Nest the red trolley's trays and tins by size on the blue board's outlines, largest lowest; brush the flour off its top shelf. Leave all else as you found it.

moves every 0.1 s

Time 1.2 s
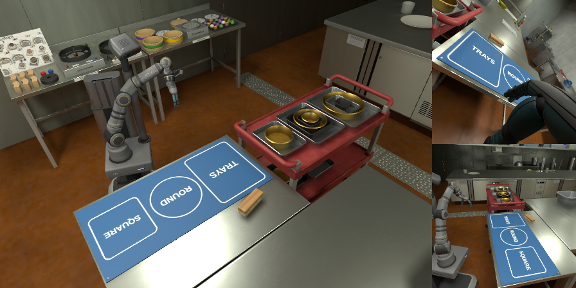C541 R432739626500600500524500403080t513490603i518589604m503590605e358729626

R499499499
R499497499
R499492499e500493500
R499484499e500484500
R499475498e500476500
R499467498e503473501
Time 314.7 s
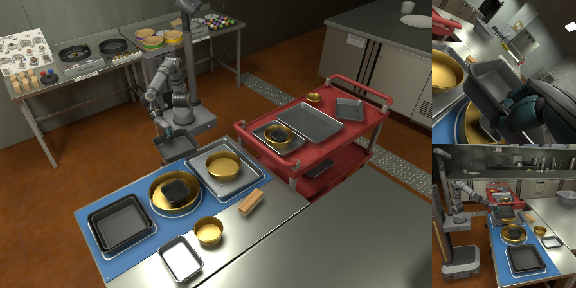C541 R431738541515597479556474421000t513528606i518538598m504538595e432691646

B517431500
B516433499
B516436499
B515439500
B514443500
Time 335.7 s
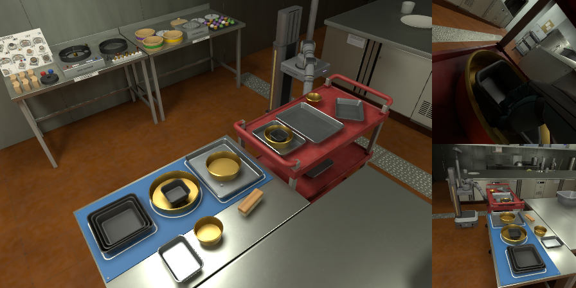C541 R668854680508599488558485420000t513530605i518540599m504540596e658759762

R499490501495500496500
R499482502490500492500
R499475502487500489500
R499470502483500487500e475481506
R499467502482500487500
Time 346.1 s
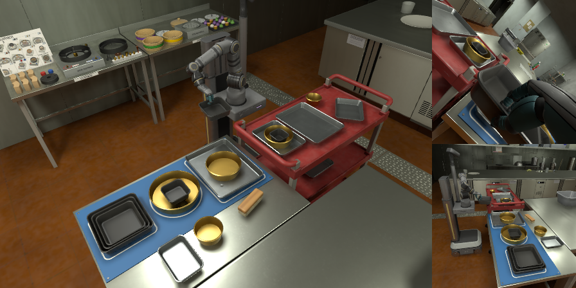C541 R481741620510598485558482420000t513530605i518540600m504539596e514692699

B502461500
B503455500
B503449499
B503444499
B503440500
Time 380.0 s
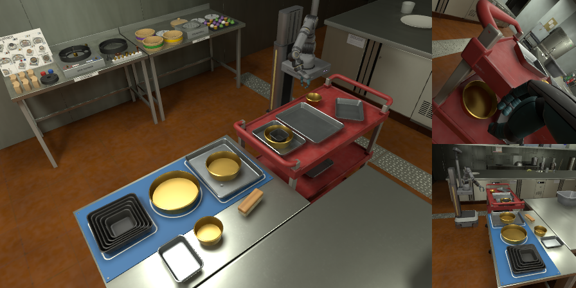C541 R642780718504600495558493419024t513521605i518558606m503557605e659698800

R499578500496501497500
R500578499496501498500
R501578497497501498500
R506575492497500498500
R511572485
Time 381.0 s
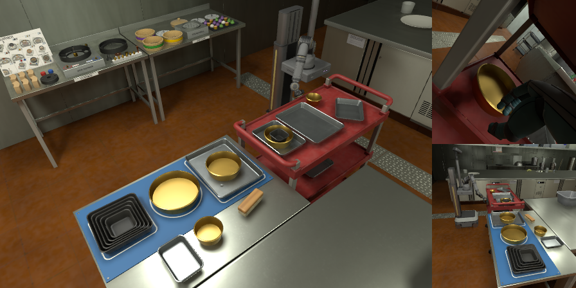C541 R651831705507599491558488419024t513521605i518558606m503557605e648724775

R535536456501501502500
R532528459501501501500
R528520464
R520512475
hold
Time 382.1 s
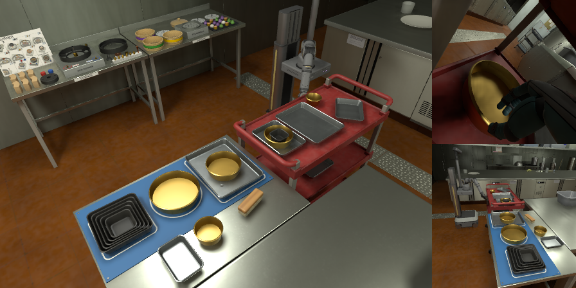C541 R661841690506599492558490419024t513521605i518558606m503557605e655740766

R502518492
R502521493
R502522496
R502520496
R502519496
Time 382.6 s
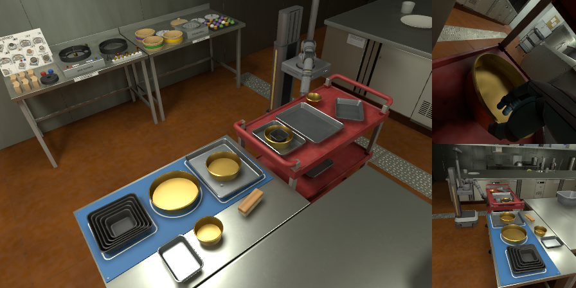C541 R662848687505600492558490419024t513521605i518558606m503557605e655748764

R503518496
R503518496
R503516496
R503512497
hold
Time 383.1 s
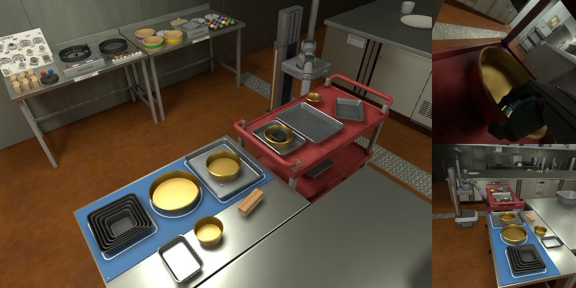C541 R663854686505600492558490419024t513521605i518558606m503557605e656756764

hold
hold
hold
Rt500506500i500494500m500494500
Rt501515499i499483495m500484494
Ri499483495m500484494
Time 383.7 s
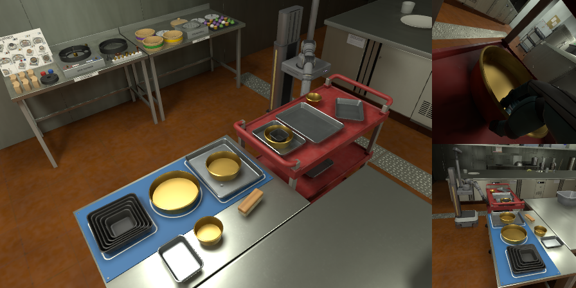C541 R663855686505600492558490419008t513528605i518548604m503548603e656756764

R500499500t502520497i499484494m501485493
Rt502521495i500490496m501491495
Rt502524491i499486492m501486491
Rt502527489i498484490m500485489
Rt500523490m500485488
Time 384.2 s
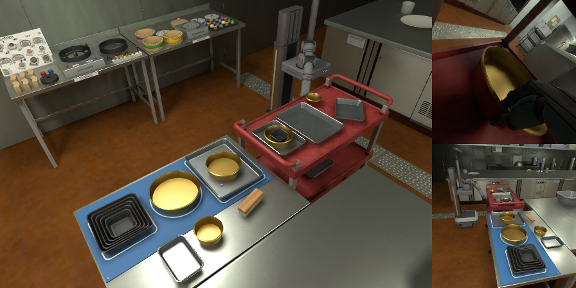C541 R663855686505600492558490419000t514531606i518542602m504543601e656756764

Rt499522490m501485488
Rt498521490i499484489
Rt498521489m502486488
hold
hold
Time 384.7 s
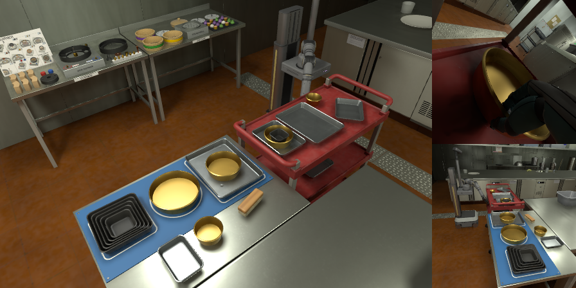C541 R663855686505600492558491419000t513528605i516539600m503540598e656756764

hold
R500495500497500498500
R499490500495500496500
R499482501491500492500e482487504
R498475501487500490500e478484505
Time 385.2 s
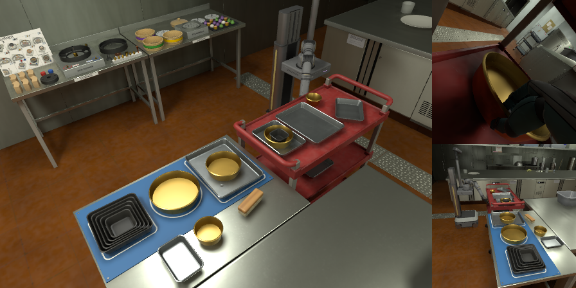C541 R663852686509599487558484420000t513527605i516539600m503539598e654755764

R496470500485500488500e474483508
R494469498484500488500
R493472497485500489500
R493477497488500491500
R495485497492500494500
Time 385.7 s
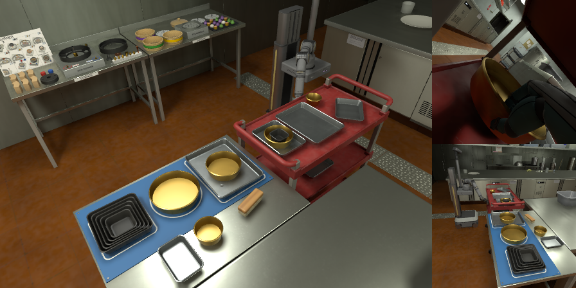C541 R661842685522593470554463425000t513527605i516539600m503539598e645750767

hold
hold
R500498500
R500498500499500499500
hold
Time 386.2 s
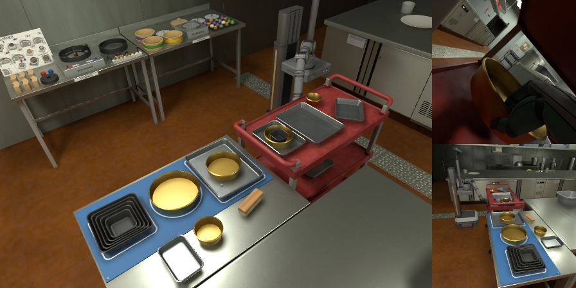C541 R661841685523592468554460426000t513527605i516539600m503539598e644750768

R500499500
R499499502
R493498509
R485497520
R474495534
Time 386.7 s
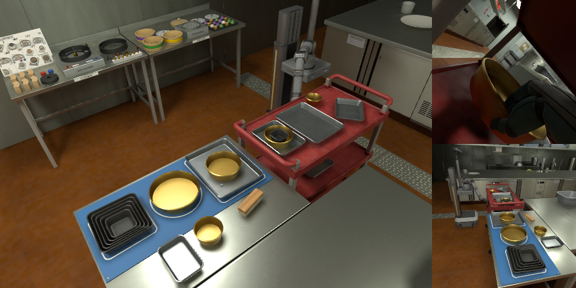C541 R659841688524591467554460426000t513527605i516539600m503539598e643749769

R465494547500500501500
R458493555501500501500
R454492560
R453492562502500501500
R453492563
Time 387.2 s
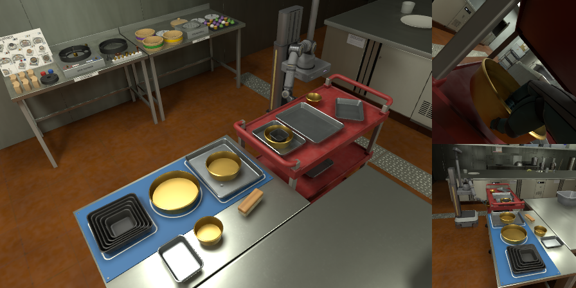C541 R644838708522592468554461425000t513527605i516539600m503539598e634739776

R453492563502500501500
R453492563
R452492563
R452492562501500501500
R453490562502500501500
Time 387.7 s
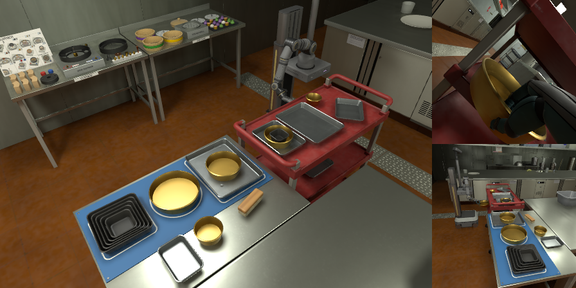C541 R627835732521593470554464424000t513527605i516539600m503539598e626731786

R455484559
R464468548
R474451535
R486435520
R493426510
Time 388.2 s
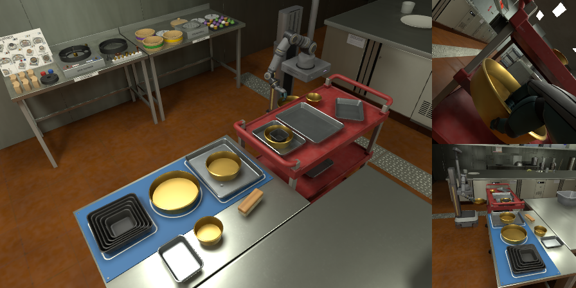C541 R616821748520594472554465424000t513527605i516539600m503539598e626721794

R498422504
R500421501
R501421500
R501421500
R501421500
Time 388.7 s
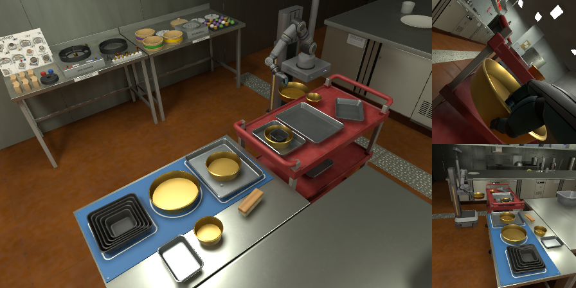C541 R615792748520594472555466424000t513527605i516539600m503539598e638704803

R500421500
R500420500
R500421500
R501421500
R501421500
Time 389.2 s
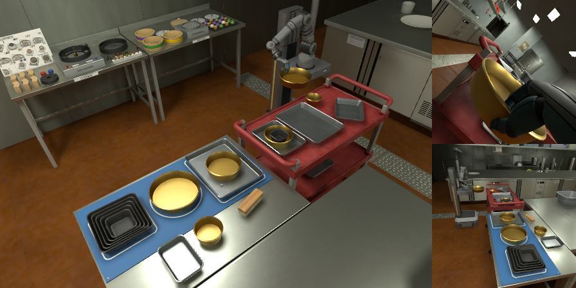C541 R615766748520594472555466424000t513527605i516539600m503539598e650695813

R501421500
R500423500
R500432500
R501445500
R501464500
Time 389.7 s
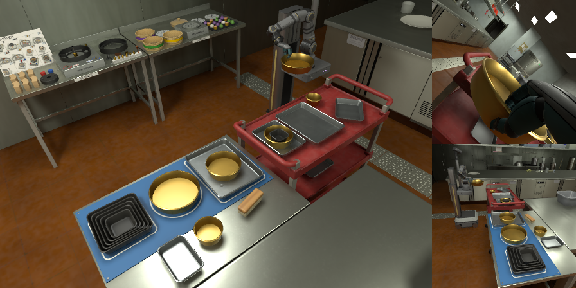C541 R615739749520594472555466424000t513527605i516539600m503539598e656693818

hold
hold
hold
hold
hold
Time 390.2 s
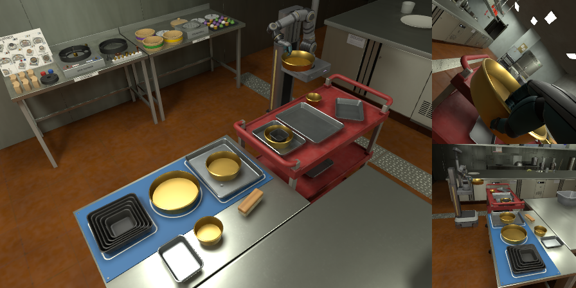C541 R615734749520594472555465424000t513527605i516539600m503539598e657693818

hold
hold
hold
R501500499
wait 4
B500498500
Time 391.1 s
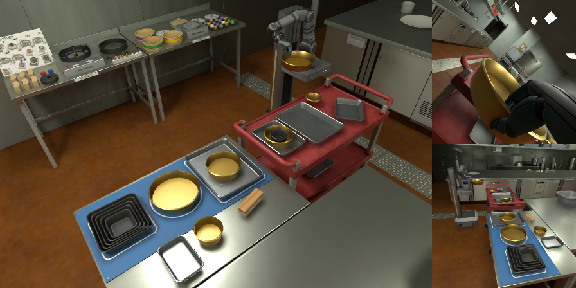C541 R615735749520594472555465424000t513527605i516539600m503539598e657693818

B500494500
R500499499 B501489500
B501484500
B502480500
B502476500
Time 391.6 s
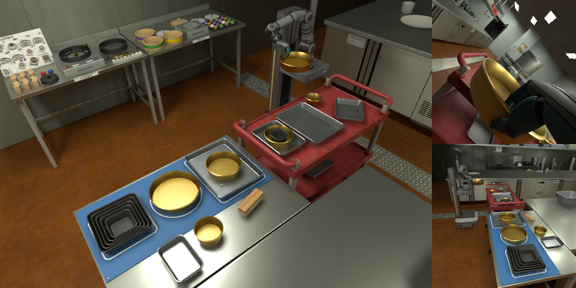C541 R612734746520594472555465424000t513527605i516539600m503539598e652693815

B502471500
B502466500
B502462500
B503459500
B503455500
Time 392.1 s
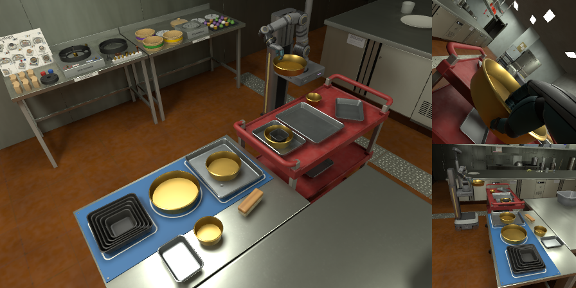C541 R598734734520594472555465424000t513527605i516539600m503539598e639693804

B503450500
B503446500
B504443500
B504440500
B504437500
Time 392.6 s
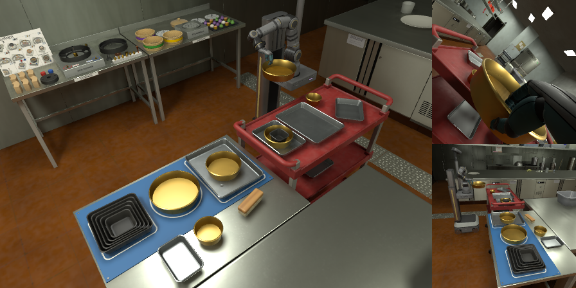C541 R577734717520594472555465424000t513527605i516539600m503539598e619693787

B504434500
B505431500
B505428501
B505426501
B505424500
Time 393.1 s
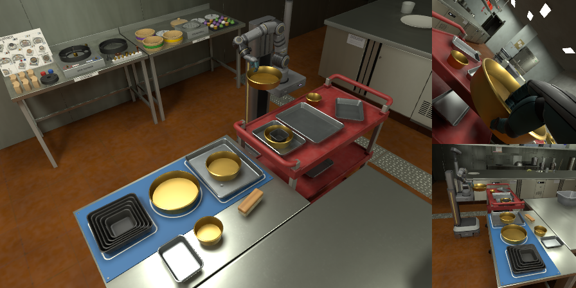C541 R554735698520594472555465424000t513527605i516539600m503539598e592693765

B505422500
B505421500
B505419500
B505418500
B506417500
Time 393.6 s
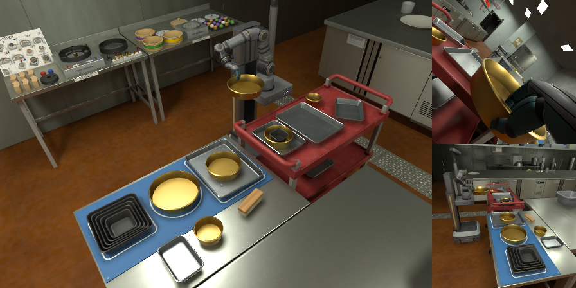C541 R520734670520594472555465424000t513527605i516539600m503539598e562693740

B506417500
B506417500
B505417500
B505417500
B505417500
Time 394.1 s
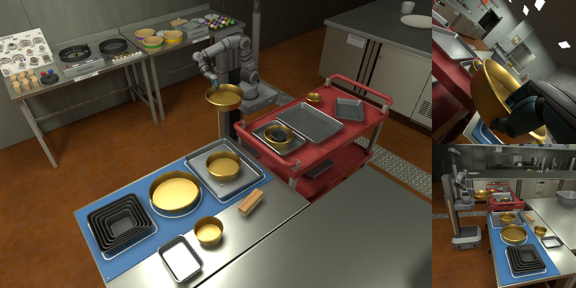C541 R488735644520594472555465424000t513527605i516539600m503539598e530693714

B506418501
B506420501
B505421500
B505422500
B505424500
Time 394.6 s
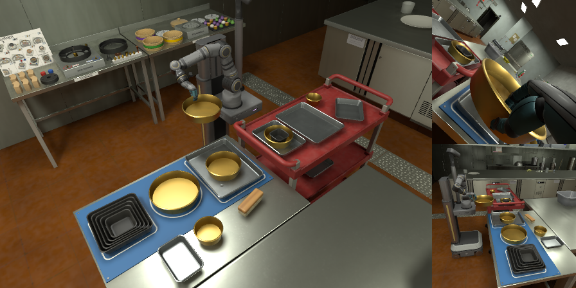C541 R458735618520594472555465424000t513527605i516539600m503539598e499693688

B505426500
B504428500
B504431500
B505434500
B505437500
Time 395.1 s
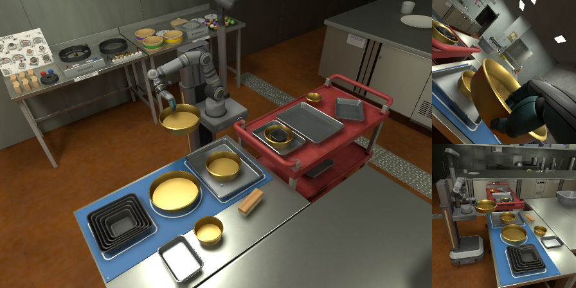C541 R431735596520594472555465424000t513527605i516539600m503539598e472693666

B504439500
B503443500
B503447500
B503451500
B503454500
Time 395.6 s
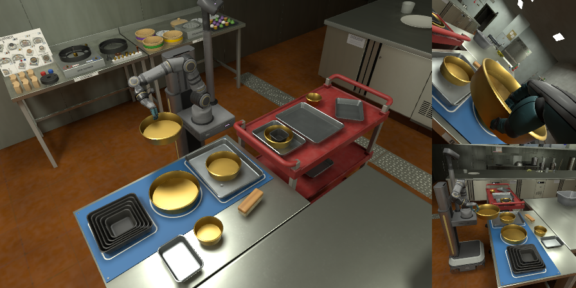C541 R409735578520594472555465424000t513527605i516539600m503539598e451693648

B503458500
B503462500
B502466500
B502471500
B502475500
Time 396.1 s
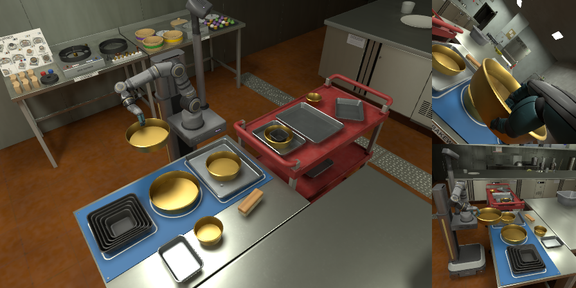C541 R395735566520594472555465424000t513527605i516539600m503539598e436693636

B502480500
B501484500
B500489500
hold
hold
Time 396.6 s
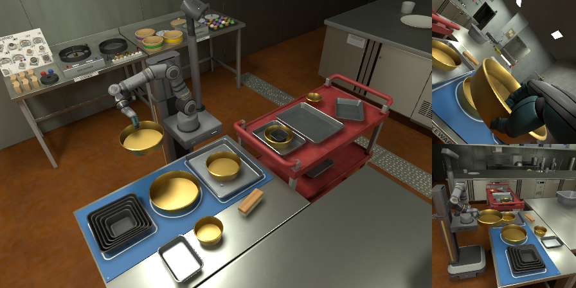C541 R389735562520594472555465424000t513527605i516539600m503539598e431693632

hold
hold
hold
R507504493
R514510485500500500500
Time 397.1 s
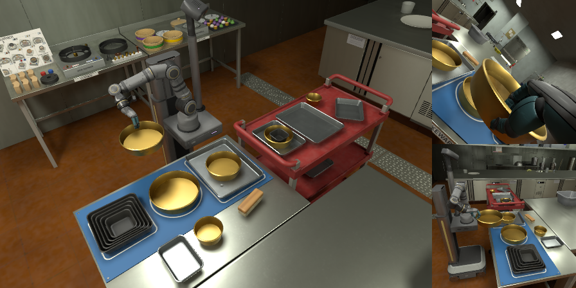C541 R390735562520594472555465424000t513527605i516539600m503539598e431693632

R526519473
R534526463501500500500
R541531457501500501500
R544534453
R545534452501501501500
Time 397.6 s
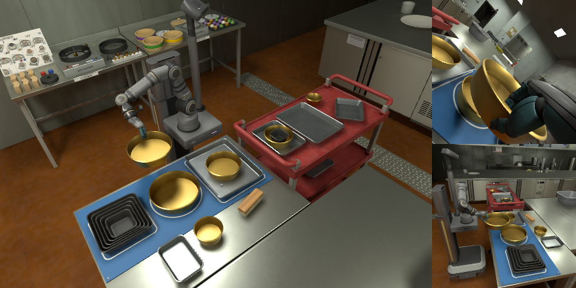C541 R401744549520594473555467423000t513527605i516539600m503539598e432693630

R545535452501501501500
R546535452
R546535452501500501500
R546535452501500501500
R544533453
